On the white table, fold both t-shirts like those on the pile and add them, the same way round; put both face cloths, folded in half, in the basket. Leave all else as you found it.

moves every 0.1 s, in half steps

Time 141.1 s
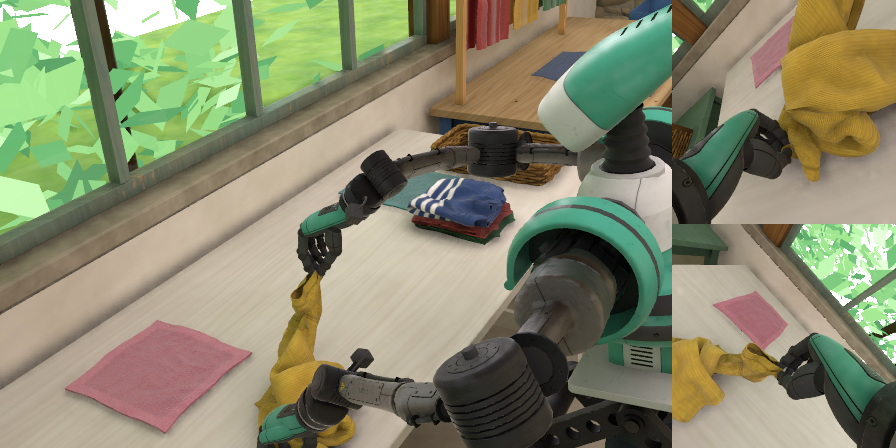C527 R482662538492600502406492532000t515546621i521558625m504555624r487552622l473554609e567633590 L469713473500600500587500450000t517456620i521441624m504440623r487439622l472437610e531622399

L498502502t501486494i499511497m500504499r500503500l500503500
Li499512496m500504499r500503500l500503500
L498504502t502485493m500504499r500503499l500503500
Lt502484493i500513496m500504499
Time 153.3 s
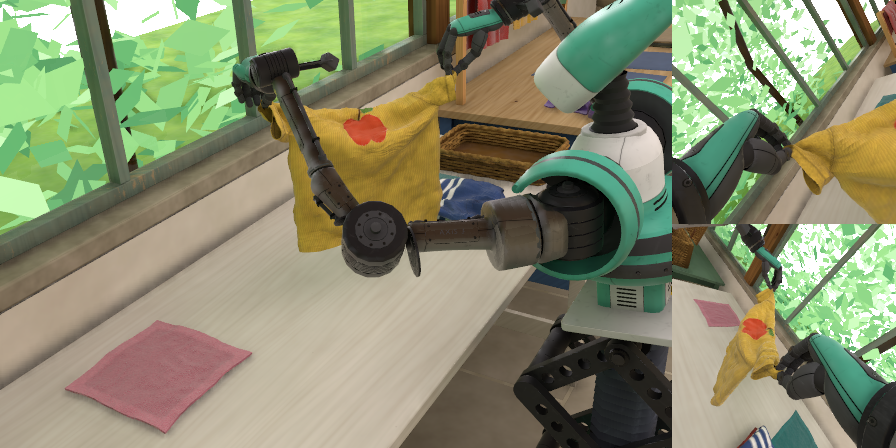C527 R555603628469595499405469496000t515546621i520558625m504555624r487551622l473554609e642623667 L459604596484586549527551419000t516455622i519441626m503446624r487450622l473448610e505626496

R536506498501482490500 L509508575
R536506498500484492500 L511508575502500500500
R536506498502484492500 L511506575504500500500
R534508496502484492500 L513508573
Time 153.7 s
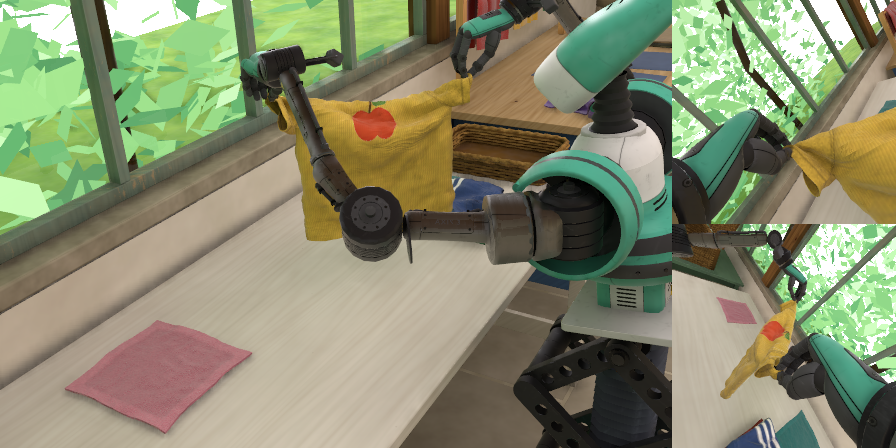C527 R563604627475597497404475484000t515546621i520558625m504555624r487551622l473554609e647623667 L461605612484585550527552419000t516455622i519441626m503446624r487450622l473448610e505625507

R530508496501482490500 L518508571504500502500
R528508496501482490500 L520510571
R528508496501484490500 L522510569
R526508496500484492500 L524510568502498502500
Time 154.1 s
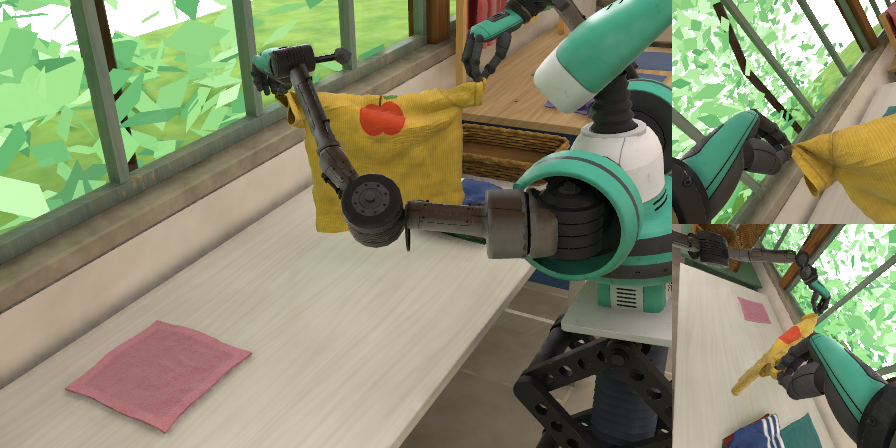C527 R569606626482598495406481472000t515546621i520558625m504555624r487551622l473554609e650624666 L465608627483584551526554420000t516455622i519441626m503446624r487450622l473448610e507625518

R524510494500484492500 L526510566
R522510493502482492500 L526512566502500500500e513492543
R520512493502482492500 L526512568502500500500e515488543
R518512493502482492500 L526512568
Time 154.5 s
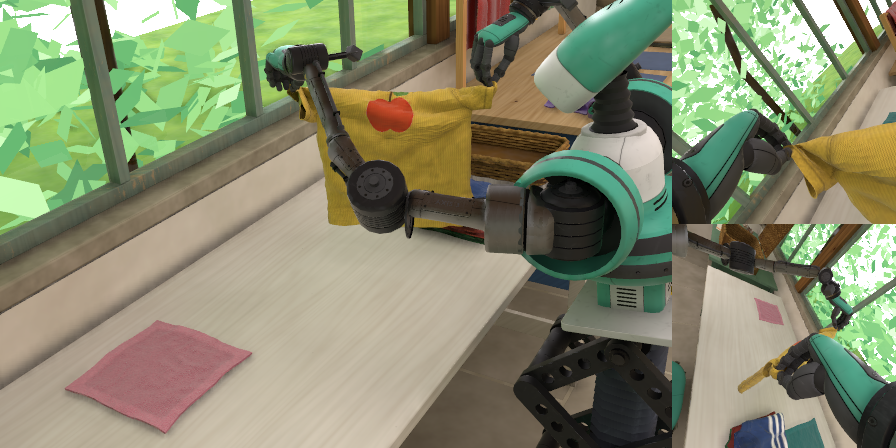C527 R574608625488599495409487461000t515546621i520558625m504555624r487551622l473554609e652625666 L470610640483584552526555421000t516455622i519441626m503446624r487450622l473448610e510623527

R518516493504484492500 L528514568502500500500
R519516491504482494500 L528514566504500500500
R518516493502482494500 L528514566
R516518493502482494500 L528516566
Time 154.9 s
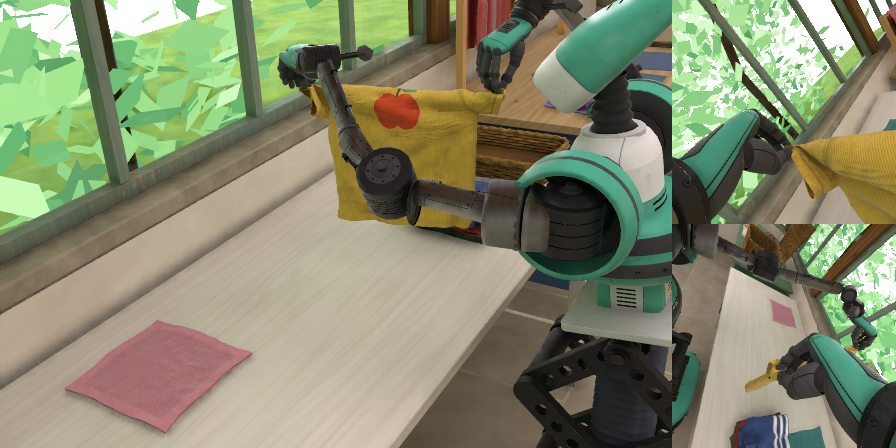C527 R578612623493600496414492450000t515546621i520558625m504555625r487551622l473554609e653626666 L476613654483583553526556421000t516455622i519441626m503446624r487450622l473448610e515622537

R516520493502484494500 L530516568502500502500
R514520493504484494500 L530516568
R512520493504482492500 L532516566e543478553
R510520493504482494500 L532518564e549472549
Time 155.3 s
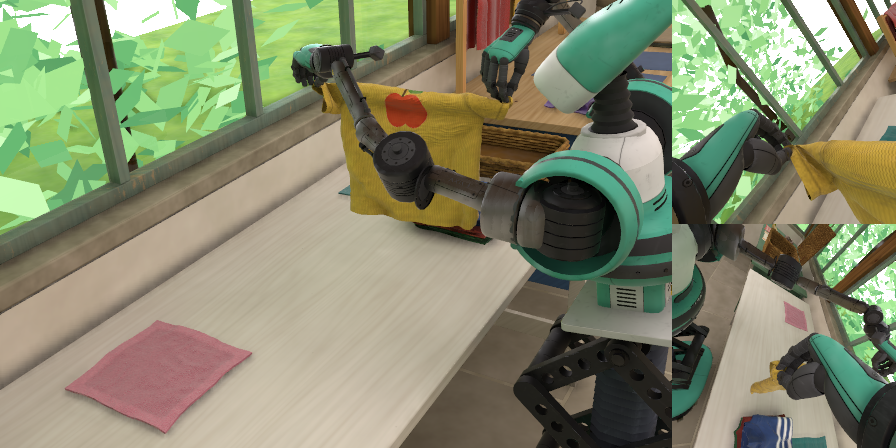C527 R581616622497600499420497440000t515546621i520558625m504555625r487551622l473554609e653627666 L482617668482583553526556421000t516455622i519441626m503446624r487450622l473448610e523619549

R508518495502486494500 L525514552e545470543
R506512496500492496500 L518508537502500500500e540478533
R504506498500496498500 L507504516
L502500506
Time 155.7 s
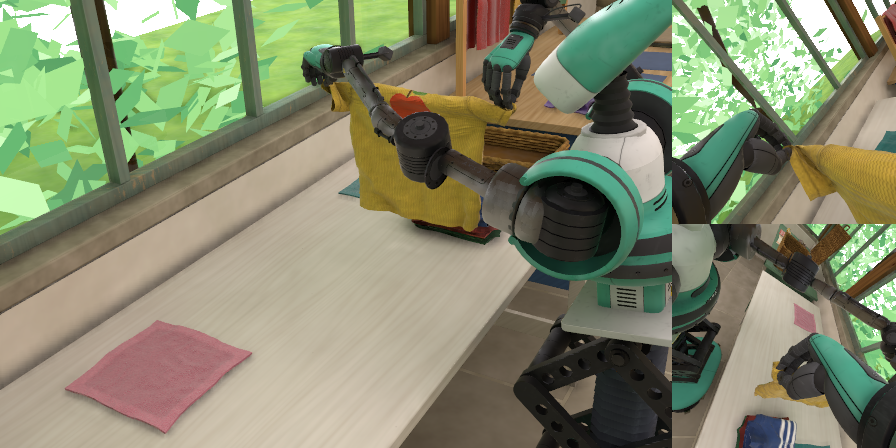C527 R582619622500600499425500434000t515546621i520558625m504555625r487551622l473554609e654628666 L486619676482582554526557422000t516455622i519441626m503446624r487450622l473448610e531615555

R500500498
hold
hold
hold
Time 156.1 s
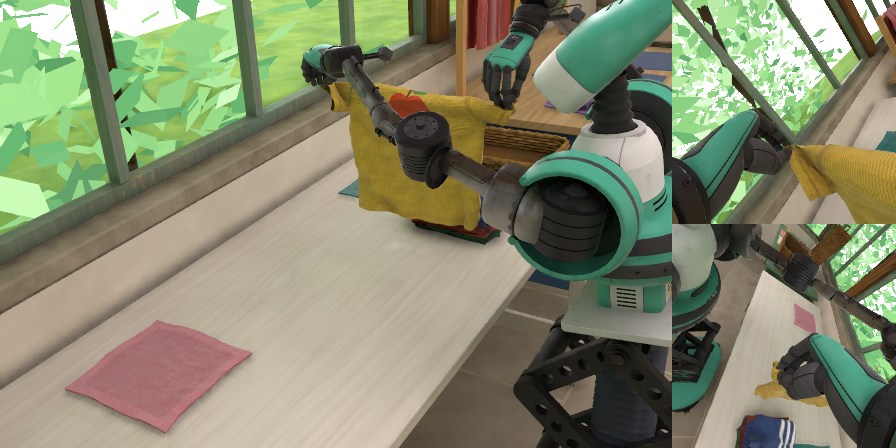C527 R582619622500600500425500434000t515546621i520558625m504555625r487551622l473554609e654628666 L486619676482582554526557422000t516455622i519441626m503446624r487450622l473448610e531615556

hold
hold
hold
hold
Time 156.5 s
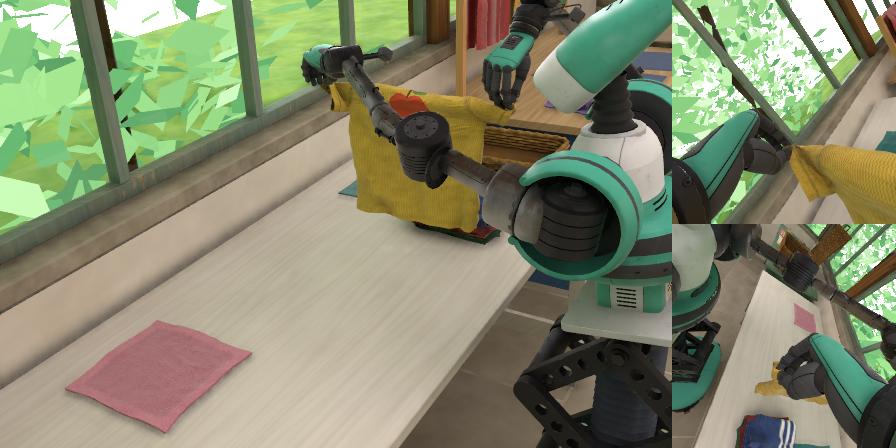C527 R582619622500600500425500434000t515546621i520558625m504555625r487551622l473554609e654628666 L486619676482582554526557422000t516455622i519441626m503446624r487450622l473448610e531615556

hold
hold
hold
hold
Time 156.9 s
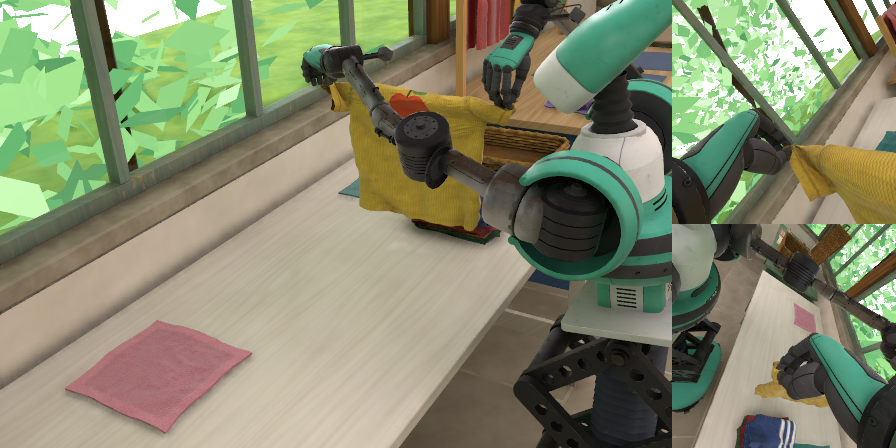C527 R582619622500600500425500434000t515546621i520558625m504555625r487551622l473554609e654628666 L486619676482582554526557422000t516455622i519441626m503446624r487450622l473448610e531615556

hold
hold
hold
hold
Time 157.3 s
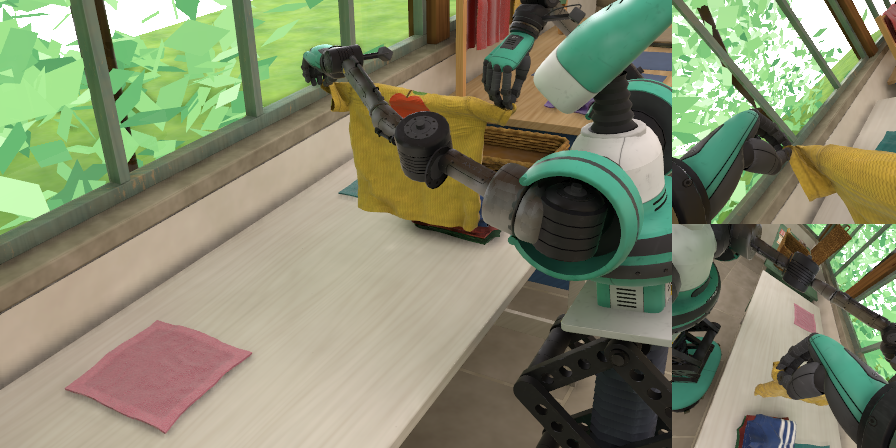C527 R582619622500600500425500434000t515546621i520558625m504555625r487551622l473554609e654628666 L486619676482582554526557422000t516455622i519441626m503446624r487450622l473448610e531615556

hold
hold
hold
hold
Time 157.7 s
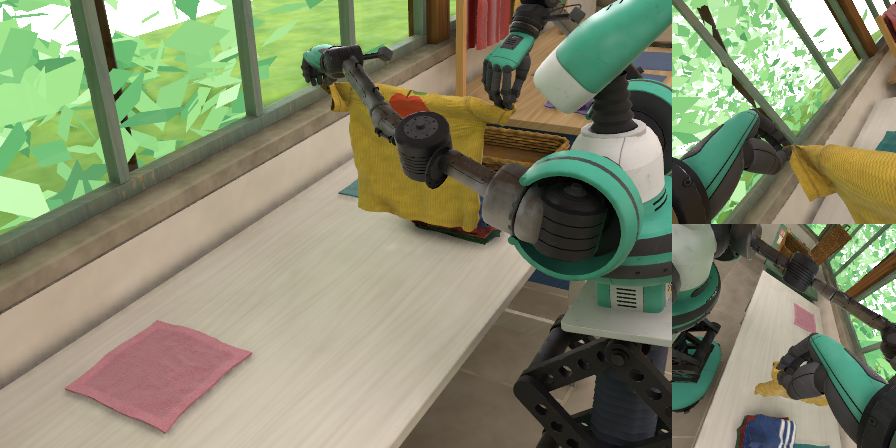C527 R582619622500600500425500434000t515546621i520558625m504555625r487551622l473554609e654628666 L486619676482582554526557422000t516455622i519441626m503446624r487450622l473448610e531615556

hold
hold
hold
R498514494500496500500 L498514498500498500500
